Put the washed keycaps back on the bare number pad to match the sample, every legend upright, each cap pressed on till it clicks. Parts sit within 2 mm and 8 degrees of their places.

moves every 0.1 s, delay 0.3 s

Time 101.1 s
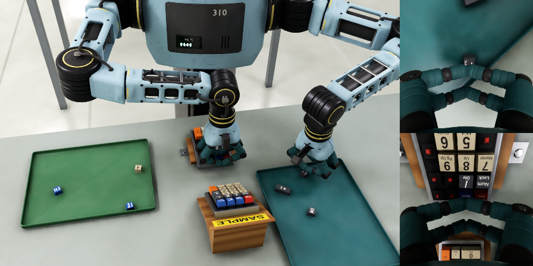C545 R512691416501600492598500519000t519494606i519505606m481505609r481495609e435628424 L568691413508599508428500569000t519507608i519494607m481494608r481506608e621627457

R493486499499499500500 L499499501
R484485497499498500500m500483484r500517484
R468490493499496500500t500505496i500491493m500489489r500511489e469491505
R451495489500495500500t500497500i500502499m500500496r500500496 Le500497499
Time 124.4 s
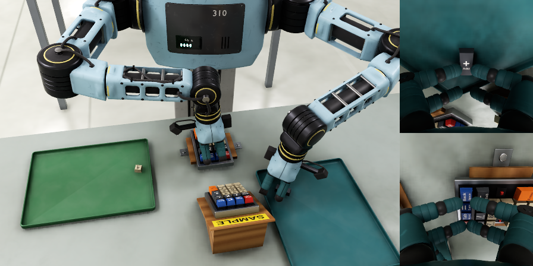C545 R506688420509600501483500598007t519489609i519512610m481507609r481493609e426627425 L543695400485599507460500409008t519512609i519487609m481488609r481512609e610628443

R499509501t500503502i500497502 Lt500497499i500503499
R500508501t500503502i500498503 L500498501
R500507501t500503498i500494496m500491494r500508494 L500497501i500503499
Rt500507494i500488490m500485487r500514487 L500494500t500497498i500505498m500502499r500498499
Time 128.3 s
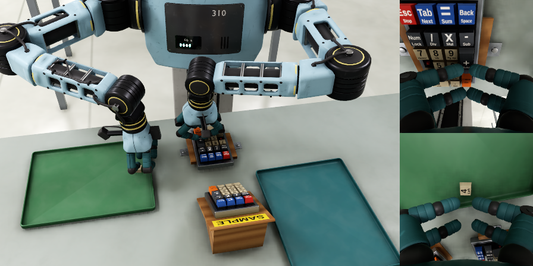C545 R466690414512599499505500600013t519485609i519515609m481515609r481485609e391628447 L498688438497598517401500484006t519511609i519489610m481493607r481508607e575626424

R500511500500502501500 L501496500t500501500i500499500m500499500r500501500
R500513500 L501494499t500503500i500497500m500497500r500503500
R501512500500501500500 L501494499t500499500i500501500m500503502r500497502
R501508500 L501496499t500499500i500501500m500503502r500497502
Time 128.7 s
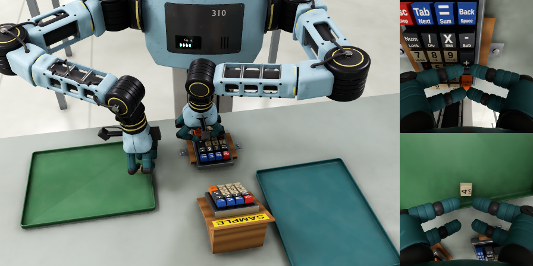C545 R466691414512599499506500600013t519485609i519515609m481515609r481485609e391628447 L498689439497598517401500484006t519511610i519489609m481493607r481508607e575627424

Rt500505500i500495500m500495500r500505500 L501499500t500500499i500501499m500504501r500496501
L500502500t500497498i500504498m500503498r500498498
Rr500505500 L500504501t500492495i500511492m500509492r500491492
R500500501t500501498i500497497m500497497r500503498 L500507501t500496501i500505501m500502500r500497500
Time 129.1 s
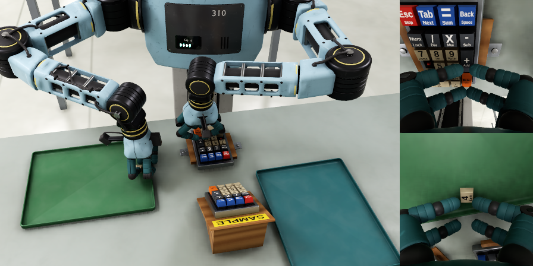C545 R466695413512599500507500600013t519485609i519515609m481515609r481485609e391629446 L498688438497598517401500484006t519511609i519489609m481493609r481507609e576626424

Rt500501498i500497497 L501509501t500497502i500503502
Rt500504498i500494497m500496497r500504497 L501509501t500499500i500501500m500503498r500497498
R501500501m500496498 L501508501t500494496i500509493m500512491r500489491
R501499501t500505498i500494497m500496499r500504498 Lt500491492i500515487m500517484r500483484
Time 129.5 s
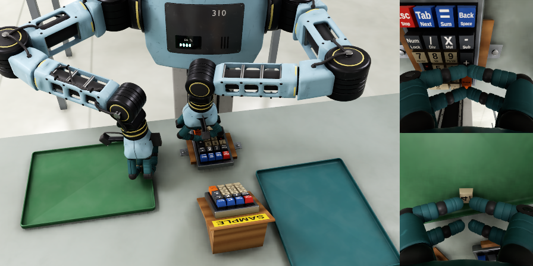C545 R466695413512599499507500600006t519489609i519511609m481510608r481490608e391629446 L498689438497598517401500484000t519507608i519494608m481494609r481506609e575627424

R501498501t500505497i500493496m500497499 L502504501t500490493i500515488m500518483r500483484
R501495500i500492495m500497498r500503498 L502497501t500491494m500517484
R502492501t500506496i500491494m500496498r500504498 L503490501
R506487503500499500500t500505497i500492495m500497499r500503499e502492497 L509486501
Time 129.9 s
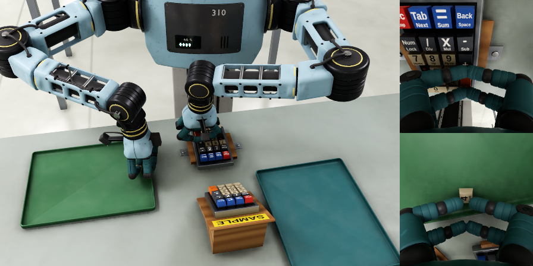C545 R466695414512599499507500600006t519489609i519511609m481506606r481493606e391629446 L498691438497599516401500484000t519505605i519496605m481495609r481505609e575627424

R513484507500498500500i500493495m500499499r500501499 L517485501500500500500
R525482512500497500500t500504498i500494496m500499500r500501500 L534484501499500500500
R537481518500495500500m500500499r500500499 L550482500498500500500
R550482523500493500500t500503498i500495497m500501500r500499500 L568477499498500500500
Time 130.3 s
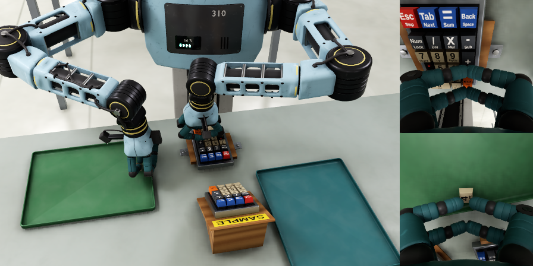C545 R467692414512599500507500600006t519489609i519511609m481506606r481493607e391629446 L499688438497599517401500484000t519505607i519496607m481496609r481505609e576627424

R559483527500492500500 L579473499497500499500t500491494i500514489m500516485r500484485
R563489530500492500500i500496497e549495464 L586471500t500501509i500504507m500507504r500493504
R565493531500492500500i500495497 L588470500497500498500t500522523i500470526m500472524r500528524
R564498532500491500500m500499500r500501500 L589470500t500548524i500445523m500445522r500554522
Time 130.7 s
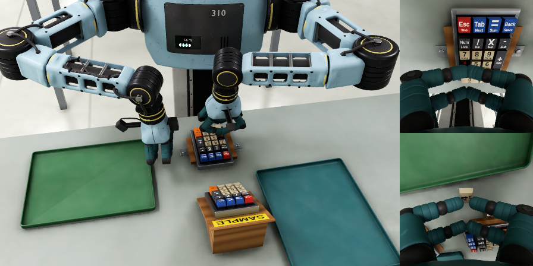C545 R478687419512599500501500600006t519489609i519511609m481507607r481492607e397626441 L515682437496599515401499484000t519505607i519496607m481496609r481505609e590624429

R563500531500491499500 L587470500498500498500t500555512i500442513m500442512r500557512
R558501529500492499500 L581472501498500498500
R552502525500493499500 L572475501498500498500i500482497
R539503520500494499500t500503499 L555481501
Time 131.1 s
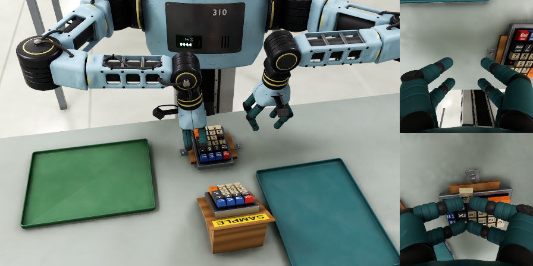C545 R499684429511599501492500600006t519489609i519511609m481507607r481492607e415625429 L544672437497599511401498483062t519540633i519461633m481462634r481538633e616621450

R527504514e529500495 L538486501
R514503507 L521492501
Rt500502498i500496497m500501500r500499500 Lr500501500
Rm500501501
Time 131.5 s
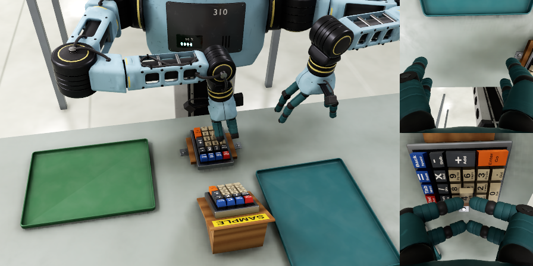C545 R516685437511599502484500599006t519489609i519511609m481507607r481492607e433626424 L566665437497600509401498483112t519566631i519435631m481435631r481565631e628622475

R500500501t500502499i500497498r500499501
Rt500502499i500496498
Ri500495497m500499500r500501500
Ri500496497
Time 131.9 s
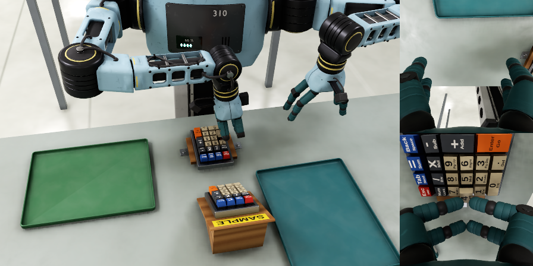C545 R518686438511599502483500599006t519489609i519511609m481508607r481492607e437626424 L570663437498600509401499483112t519566631i519434631m481434631r481566631e629623480

hold
R497500501i500496498m500501500r500499500 L497499501
Ri500497498
hold
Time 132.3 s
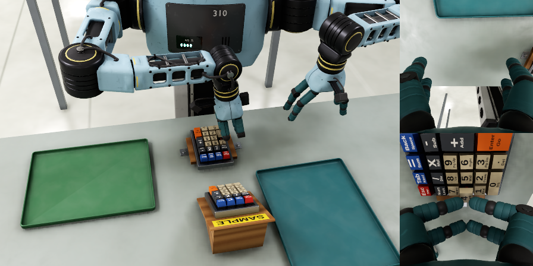C545 R519686438511599502483500599006t519489610i519511609m481507608r481492608e437626423 L570663437498600509401500483112t519566631i519434631m481434631r481566631e629623480

hold
hold
R501505501i500496498m500499500r500501500
R502509502
R501511502
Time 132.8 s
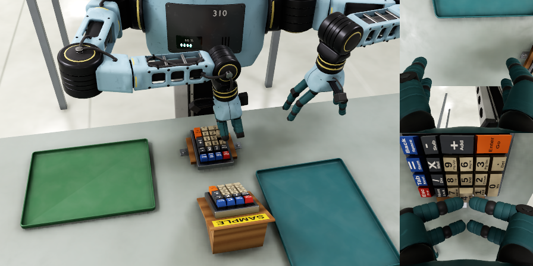C545 R518686438512599502483500599006t519489610i519511609m481508608r481491608e437626424 L569663437498600509401500483112t519566631i519434631m481434631r481566631e628623479

R500510501
hold
Ri500498498
R499499501t500501500i500499500
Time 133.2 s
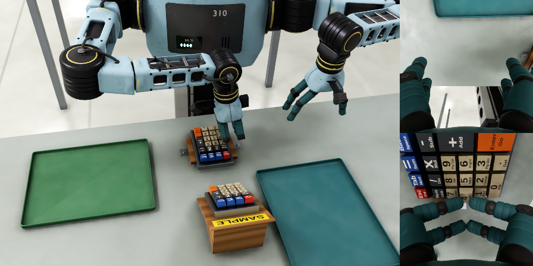C545 R519688438511599502483500599006t519489610i519511610m481507608r481492608e437627423 L570663437498600509401500483112t519566631i519434631m481434631r481566631e628623479

R499496501t500499500i500501500m500501500r500499500
R498494501t500497500i500503500m500503500r500497500
R497494501t500501499i500499499m500497501r500504501
Rt500501499i500499499r500504501
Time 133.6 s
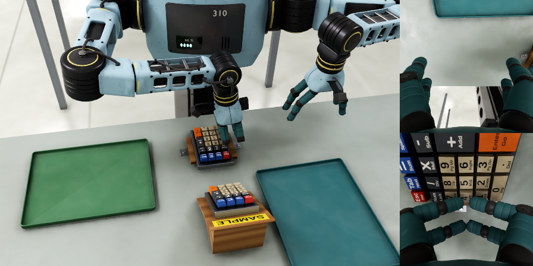C545 R519690438511599502483500599006t519489610i519511610m481507608r481492608e437628424 L569663437498600509401500483112t519566631i519434631m481434631r481566631e628623479

R498499501t500501500
R499502501t500503499i500496498m500498498r500502498
R499504501t500507495i500489493m500491492r500509492
R499507501t500505500i500495500m500498500r500503500
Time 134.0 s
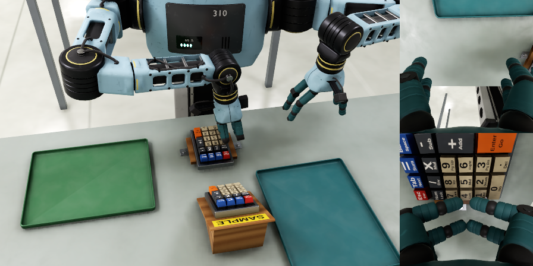C545 R518688438512599502483500599006t519489609i519511609m481507609r481493609e437627424 L570663437498600509401500483112t519566631i519434631m481434631r481566631e628623479

R499509501t500503502i500497502
R499509501t500500501i500499500m500497498r500503498
R499507501t500505496i500490493m500488491r500511491
R499507501t500509492i500485487m500483484r500517484
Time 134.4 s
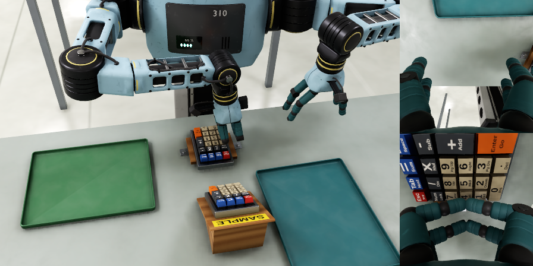C545 R518689438511599502483500599000t519493607i519506607m481506608r481494608e437627424 L570663437498600509401500483112t519566631i519434631m481434631r481566631e628623479

R499504501t500510493i500485488m500482484r500518484
R499497501r500517484
R498489500
R497485495500501498500
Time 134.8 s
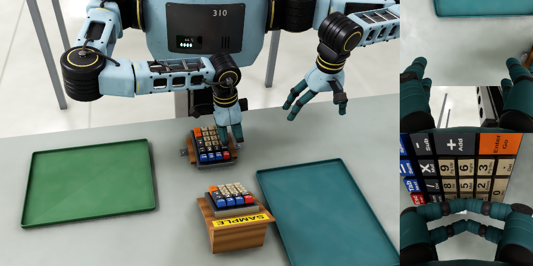C545 R518691438511599502483500599000t519494606i519504606m481505609r481495609e437628424 L570663437498600509401500483112t519566631i519434631m481434631r481566631e628623479

R496483488500501498500
R493479474501500496500
R489472459501500495500t500509494i500486489m500484486r500516486
R485464444501500494500t500499509i500496507m500493504r500507504
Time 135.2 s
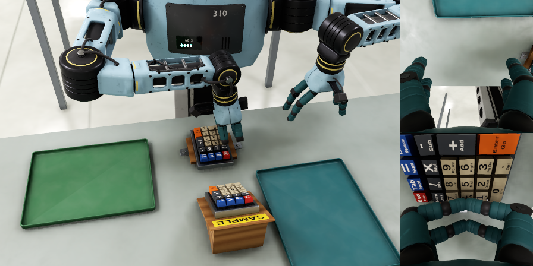C545 R518689437512599502483500599000t519495607i519504607m481505609r481495609e436627424 L570663437498600509401500483112t519566631i519434631m481434631r481566631e628623479

R482459434501501493500t500478523i500530526m500528524r500472524e477489505
R481455429501501492500t500452523i500555523m500555522r500446522e480488505
R481454427501501492500t500445512i500558512m500558512r500443512e486489504
R482457432500501492500i500539500e494489502
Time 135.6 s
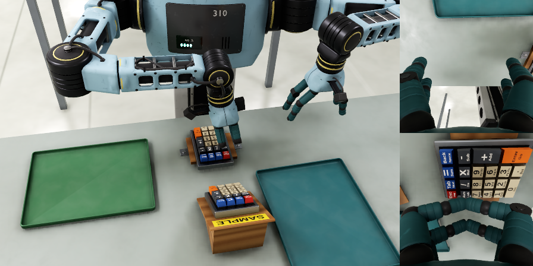C545 R515680426516599503483500599000t519494610i519505610m481505611r481495611e430625424 L570663437498600509401500483112t519566631i519434631m481434631r481566631e628623479

R484462440500501493500
R488471454500501495500r500493498
R491479468499501496500 L499499501499500500500
R495488483499500498500
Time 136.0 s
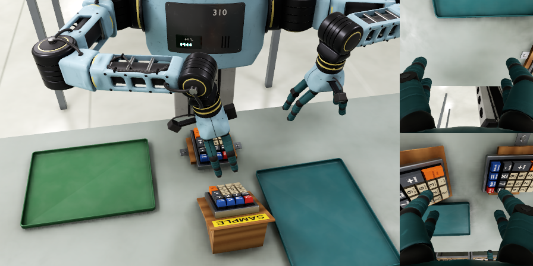C545 R510666403525597505484499599105t519439632i519560633m481559633r481441633e425622426 L569663437498600509401500483112t519566631i519434631m481434631r481566631e628622479

hold
hold
hold
hold
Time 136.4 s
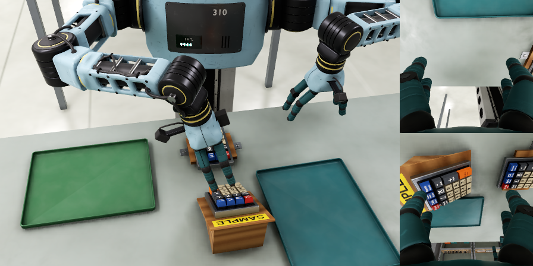C545 R507658390530595505485499599112t519434631i519566631m481566631r481435631e426620426 L569663437498600508401500483112t519566631i519434631m481434631r481566631e629622480

hold
hold
hold
hold
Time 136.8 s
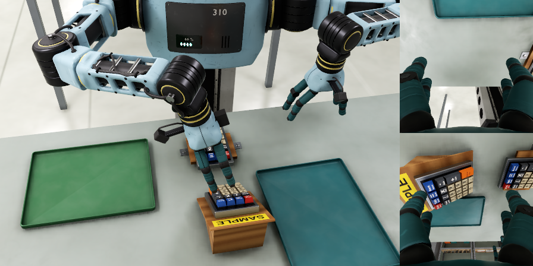C545 R507658389530595505484500599112t519434631i519566631m481566631r481435631e426620425 L569663437498600508401500483112t519566631i519434631m481434631r481566631e629622480

hold
hold
hold
hold
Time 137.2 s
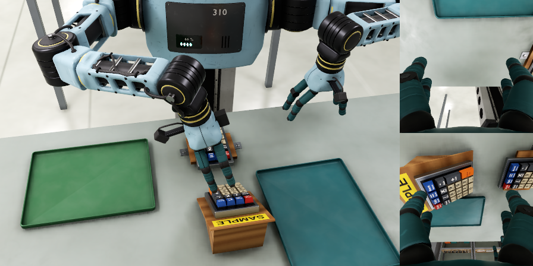C545 R507658389530595505484500599112t519434631i519566631m481566631r481435631e426620425 L569663437498600508401500483112t519566631i519434631m481434631r481566631e629622480

done
